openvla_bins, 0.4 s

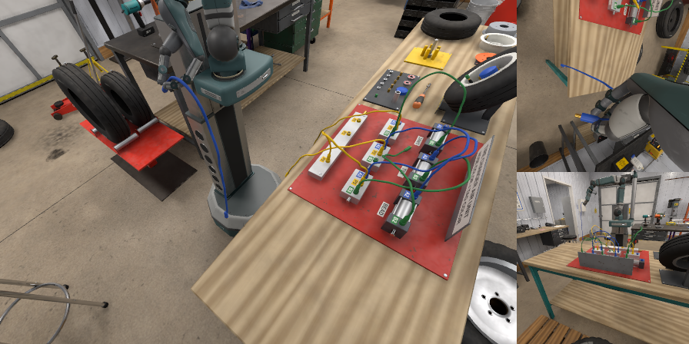R -187 -185 478, -56 80 21, 82 52 22, 1, tips 13 37 124, 24 56 126, 4 51 125. Base. Camera 1570, -8 -62 -78

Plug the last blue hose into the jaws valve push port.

175 82 164 191 85 92 0 128 128 128 128 128 128 128 128 128 128 128 128
